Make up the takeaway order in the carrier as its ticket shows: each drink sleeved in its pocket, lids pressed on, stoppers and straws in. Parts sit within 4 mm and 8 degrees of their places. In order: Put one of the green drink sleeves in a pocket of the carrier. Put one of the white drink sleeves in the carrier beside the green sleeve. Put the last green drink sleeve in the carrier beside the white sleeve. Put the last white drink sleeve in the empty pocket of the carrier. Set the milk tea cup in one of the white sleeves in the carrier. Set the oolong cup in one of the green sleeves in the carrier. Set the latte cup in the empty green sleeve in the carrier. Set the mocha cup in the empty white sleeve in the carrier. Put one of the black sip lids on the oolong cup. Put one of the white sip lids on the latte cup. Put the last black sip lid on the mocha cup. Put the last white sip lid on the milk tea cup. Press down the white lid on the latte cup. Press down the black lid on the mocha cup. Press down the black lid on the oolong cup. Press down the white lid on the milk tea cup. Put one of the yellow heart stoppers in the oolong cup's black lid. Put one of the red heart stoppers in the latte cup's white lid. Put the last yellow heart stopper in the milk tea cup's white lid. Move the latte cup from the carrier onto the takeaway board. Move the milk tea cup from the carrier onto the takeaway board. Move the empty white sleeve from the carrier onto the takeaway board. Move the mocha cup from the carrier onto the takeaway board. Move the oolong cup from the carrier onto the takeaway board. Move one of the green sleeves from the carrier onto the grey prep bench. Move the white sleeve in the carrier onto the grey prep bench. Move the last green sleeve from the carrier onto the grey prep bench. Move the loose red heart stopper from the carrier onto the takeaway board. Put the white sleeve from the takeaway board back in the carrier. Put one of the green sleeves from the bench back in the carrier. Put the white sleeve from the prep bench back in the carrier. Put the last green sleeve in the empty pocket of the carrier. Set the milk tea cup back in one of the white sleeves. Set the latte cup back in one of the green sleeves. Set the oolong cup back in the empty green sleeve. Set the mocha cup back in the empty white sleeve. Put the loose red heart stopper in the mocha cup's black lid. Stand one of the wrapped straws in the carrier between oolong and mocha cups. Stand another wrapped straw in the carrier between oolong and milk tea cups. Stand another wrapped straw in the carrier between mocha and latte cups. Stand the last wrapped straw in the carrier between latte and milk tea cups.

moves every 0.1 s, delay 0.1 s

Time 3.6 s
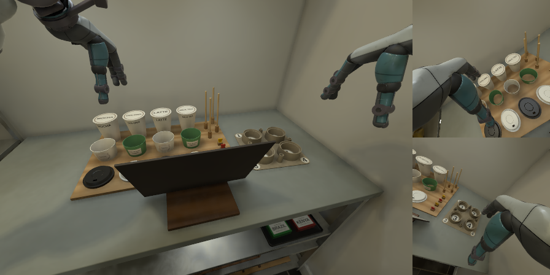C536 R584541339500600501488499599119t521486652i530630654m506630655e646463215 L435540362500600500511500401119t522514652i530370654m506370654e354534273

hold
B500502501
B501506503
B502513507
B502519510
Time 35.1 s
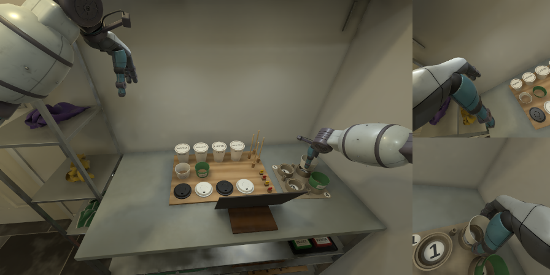C536 R646662418500600501568499573075t521510653i534606655m509605654e649553298 L432548393500600500511500401119t522514652i530370654m506370654e367559301

hold
hold
hold
R500503500500501501500
R500507500501501503500
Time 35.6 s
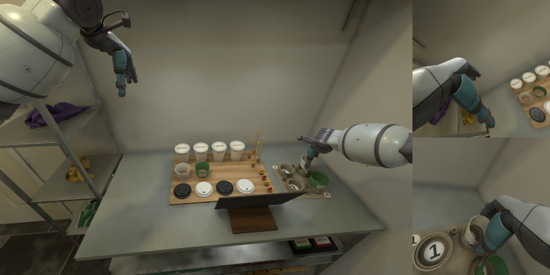C536 R646662419500600501568499573075t521510653i534606655m509605654e649553298 L432548393500600500511500401119t522514652i530370654m506370654e367559301

R500509500
R500508500
R499507500
R500506500
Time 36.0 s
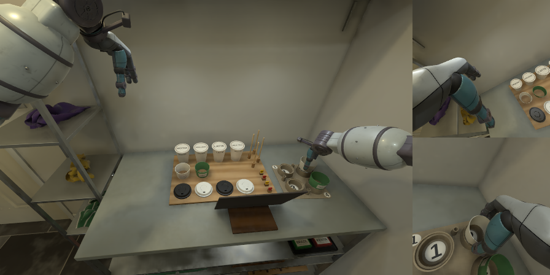C536 R646666419498600502569500573075t521509653i534606655m509605654e649555298 L432548393500600500511500401119t522514652i530370654m506370654e367559301

R500504500
Rt501501500
hold
hold
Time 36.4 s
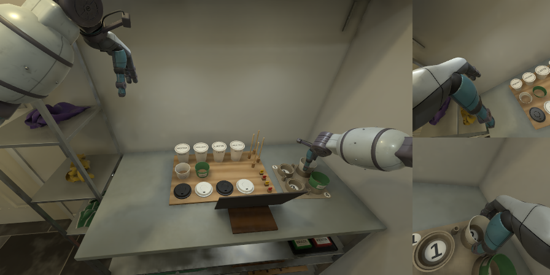C536 R646667419498600502569500573075t521510653i534606655m509605654e649556299 L432548393500600500511500401119t522514652i530370654m506370654e367559301

hold
R500501500t499500500
Rt499499500i500501500m500501500
hold
Rt500498500i500502500m500502500
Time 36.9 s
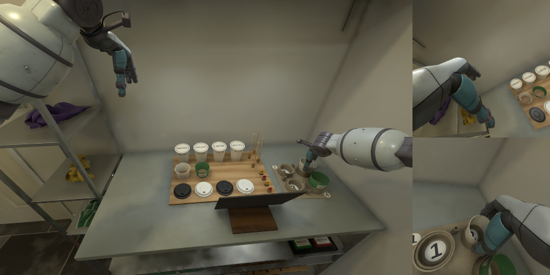C536 R646667419498600502569500573076t521509653i534606655m509605654e648556299 L432548393500600500511500401119t522514652i530370654m506370654e367559301

Rt500498500i500502500m500502500
Rt500494500i500506500m500506500
R500498500t500492500i500508500m500509500
R500489500t500489500i500510500m500511500
R499478500i500508500m500508500e505488495
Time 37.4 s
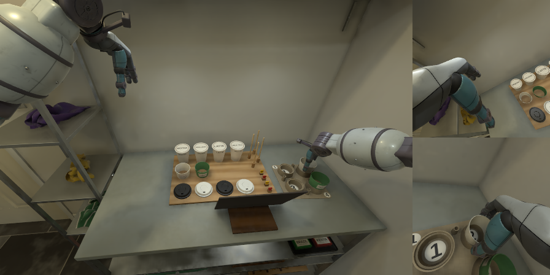C536 R646667419498600502569500573088t521504654i534612655m509612654e649556299 L432548393500600500511500401119t522514652i530370654m506370654e367559301

R497472498500499500500m500505500e507486491
R493472496499497500500e507488491
R481480491499493500500e508491488
R467491484500489500500e509495487
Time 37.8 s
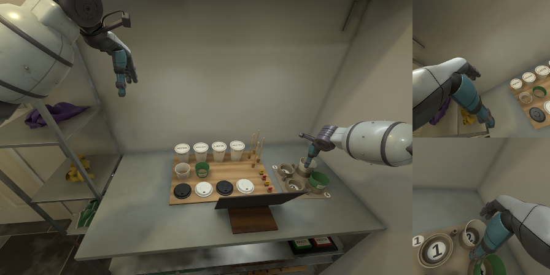C536 R644656418498600502567500574104t521496653i534620655m509620654e651551295 L432547393500600500511500401119t522514652i530370654m506370654e367559301

R457497480500487500500e510497486
R450498478500484500500e508497488
R448499477500483500500e506498490
R446496480500483501500e504497493
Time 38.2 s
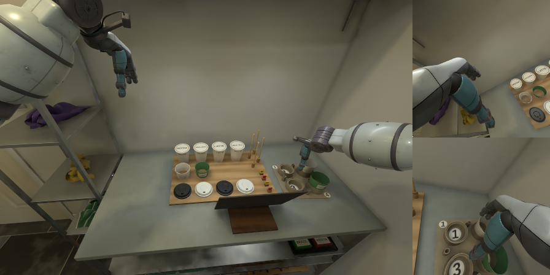C536 R627654409499600501551500586104t521496653i534620655m509620654e655549289 L432548393500600500511500401119t522514652i530370654m506370654e367559301

R446499479499483501500e502499497
R446499481499483501500e500500501
R446497485500483501500e497498505
R445498487499482500500
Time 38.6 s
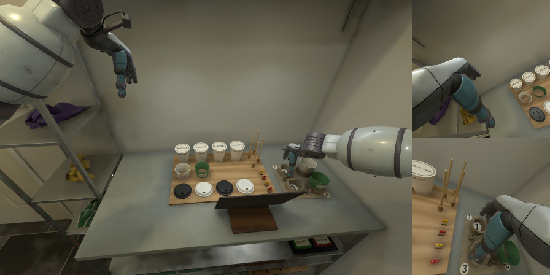C536 R603652401499600501528499596104t521495653i534620655m509620654e656548288 L432548393500600500511500401119t522514652i530370654m506370654e367559301

R444498489499482500500
R444498491500482501500e489498517
R444498495500482501500e486496520
R443497499500482501500e482496524
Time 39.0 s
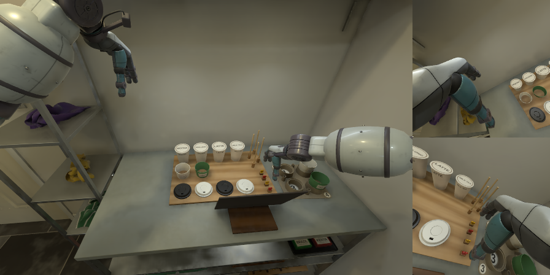C536 R579652396499600501501499600104t521495653i534620655m509620654e653548293 L432548393500600500511500401119t522514652i530370654m506370654e367559301

R443497502500482500500e479496527
R444499503499483500500e475496530
R445498507500483500500e472495531
R445496511500482501500e469492532
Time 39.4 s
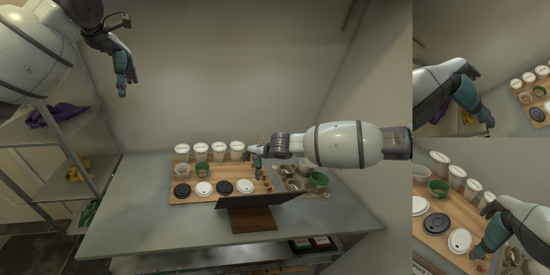C536 R554651396500600500474500597104t521495653i534620655m509620654e643546306 L432548393500600500511500401119t522514652i530370654m506370654e367559301

R445499511500482501500e465493533
R445499514500483500500e462492533
R446496518500484500500e458490532
R447498518500484500500e455490531
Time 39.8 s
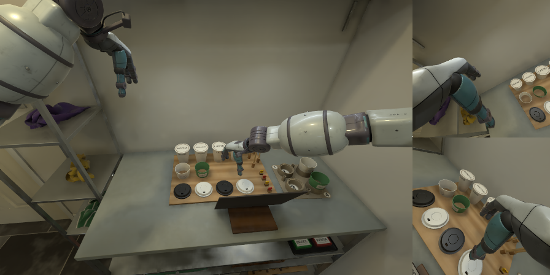C536 R530650401500600500449500586104t521495653i534620655m509620654e628542320 L432547393499600500511500401119t522514652i530370654m506370654e367559301

R447499519501483501500e457500528
R448501520501484501500e460512524
R453507519500485500500e461518521
R460511517501487500500e464519517
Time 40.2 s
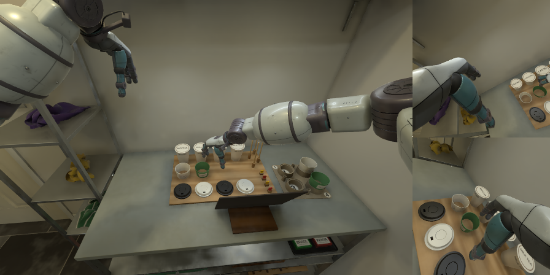C536 R506650409500600500430500571104t521495653i534620655m509620654e609542333 L432548393500600500511500401119t522514652i530370654m506370654e367559301

R474522510501492500500e473522511
R487529505501496501500e484523506
R497526502
R501520500
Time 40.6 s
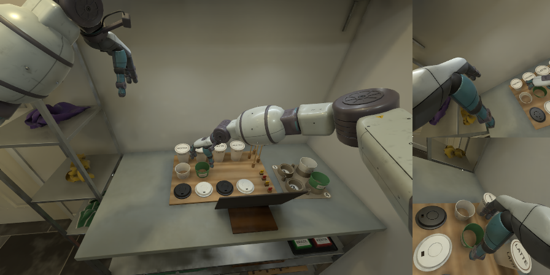C536 R493658414500600500420500561104t521496653i534620655m509620654e596551338 L432548393500600500511500401119t522514652i530370654m506370654e368559301

R501509500500500500500
hold
R500501500
hold
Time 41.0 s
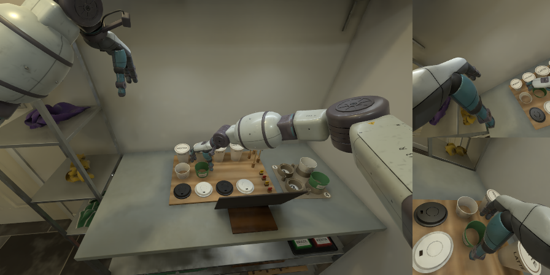C536 R493663414500600500420500560104t521496653i534620655m509620654e595555338 L432547393500600500511500401119t522514652i530370654m506370654e367559301

hold
hold
R501513501501500500500t500501500i499499500m500498500
R501524501t500504500i499495500m500494500
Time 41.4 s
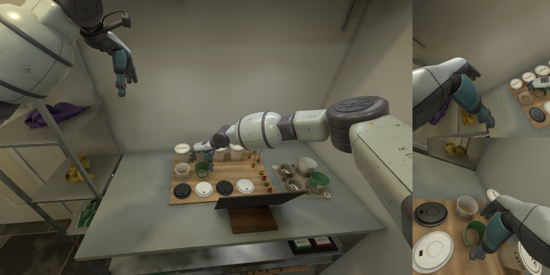C536 R493663414500600500420500560104t521496653i534620655m509620654e595555338 L432548393500600500511500401119t522514652i530370654m506370654e367559301

R500525500t500508500i500492500m500491500e492511502
R500514502501500499500t500510500i500490500m500490500e494504502
R500506501t500510500i500496500m500495500e497502500
Rt500503500i500496500m500495500
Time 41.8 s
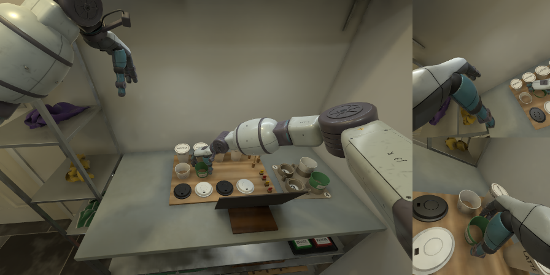C536 R494672414501600501420500560085t521505654i534611655m509610654e592559339 L432547393500600500511500401119t522514652i530370654m506370654e367559301

Rt500503500i500496500
Rt500500499i500499500m500499500
Rt500505500i500498500m500498500
Rt500501500m500499500
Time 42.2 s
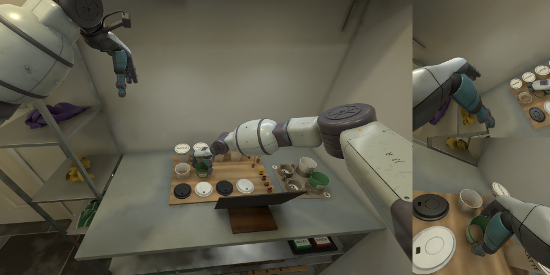C536 R494673415501600501420500560079t521508653i534608655m509607654e592560339 L432548393500600500511500401119t522514652i530370654m506370654e367559301

Rt500502500i500499500
R500498500t500505500i500498500m500497500
R500490500t500509500i500496500m500495500
R502481499
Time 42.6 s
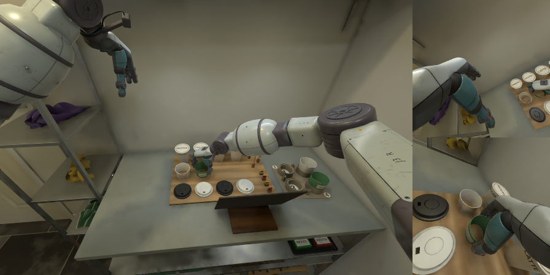C536 R494672415501600501420500560076t521511653i534607655m509606654e592560339 L432548393500600500511500401119t522514652i530370654m506370654e367559301

R509478497t500506500
R519481494t500504500i500498500m500497500e521485493
R533486490499501501500t500503500m500498500e530486489
R545492488t500502500i500499500
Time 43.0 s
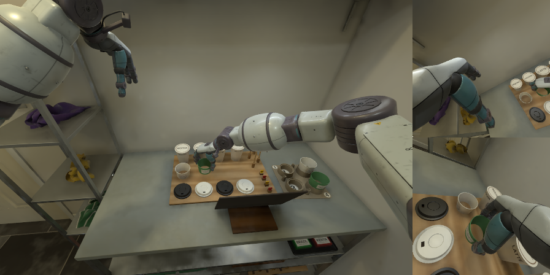C536 R500663413501600502420500560074t521512653i534606655m509605655e598554337 L432548393500600500511500401119t522514652i530370654m506370654e367559301

R551496487t500501500
R551497487499501500500m500499500e541496478
R551497488t500501500e538495477
R551498490i500501500e537498475
